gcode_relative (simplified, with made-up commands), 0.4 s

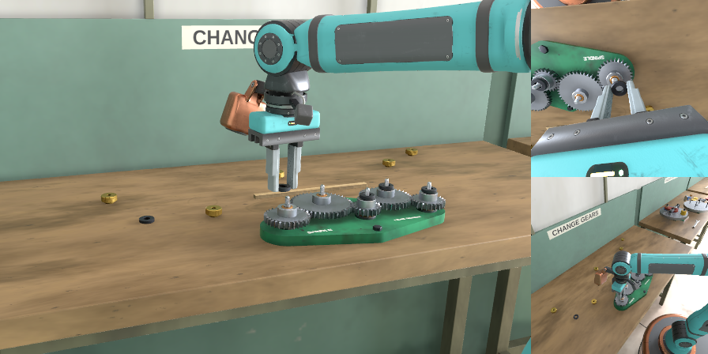R 456 149 98, 0 0 -100, 0 100 0, 27. Base. Camera -344 660 408, 82 -49 -30, -51 -86 2

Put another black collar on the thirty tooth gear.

G91 G1 X0.0 Y-2.0 Z-3.3 A0.0 B0.0 C0.0 S16.7
